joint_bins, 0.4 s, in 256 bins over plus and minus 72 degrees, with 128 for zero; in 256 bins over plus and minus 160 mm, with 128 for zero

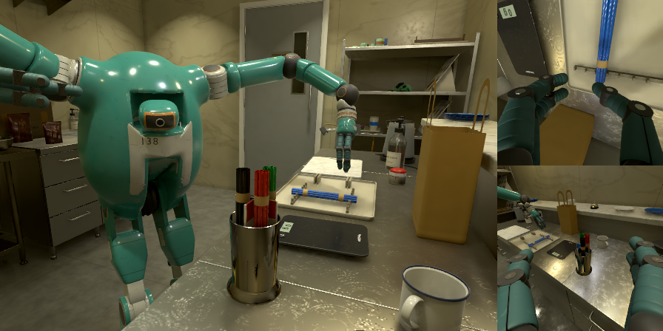R joints -49 133 28 84 43 66 150, 505 -297 351, 39 91 -15, 92 -39 -1, 126, tips 0 -75 146, 12 74 147, -12 74 147. L joints 80 99 -91 94 124 -50 -64, 455 456 135, 27 -31 -91, -40 82 -40, 32, tips 0 25 145, 12 -24 147, -12 -24 147. Torso joints 481. Base. Camera 1012 -350 350, -77 59 -23, 61 80 1

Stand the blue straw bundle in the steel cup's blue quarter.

128 128 128 128 128 128 128 255 128 128 128 128 128 128 128 128 128 122 120 118 112 146 131 109 64 128 128 128 128 128 128 128 128 128 128 128 128 128
